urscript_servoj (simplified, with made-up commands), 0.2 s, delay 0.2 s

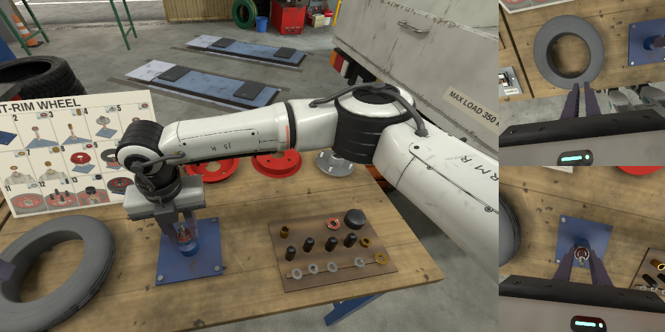R joints 86 -4 -97 80 -92 82 -99, 403 93 897, 0 0 -100, 6 -100 0, 34. L joints 110 84 -102 127 96 -95 43, 331 359 998, 0 0 -100, 0 -100 0, 12. Torso joints 393. Base. Camera 149 -13 1363, 68 -11 -72, -16 -99 0
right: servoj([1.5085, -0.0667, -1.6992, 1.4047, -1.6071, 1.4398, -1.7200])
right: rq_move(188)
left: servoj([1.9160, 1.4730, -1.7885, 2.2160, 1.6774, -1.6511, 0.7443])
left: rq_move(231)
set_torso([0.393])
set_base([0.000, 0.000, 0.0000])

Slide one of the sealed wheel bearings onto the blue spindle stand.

right: servoj([1.4892, -0.0712, -1.7162, 1.3927, -1.6244, 1.4220, -1.7232])
right: rq_move(208)
left: servoj([1.9157, 1.4720, -1.7888, 2.2152, 1.6775, -1.6508, 0.7445])
set_base([0.000, 0.000, -0.0002])
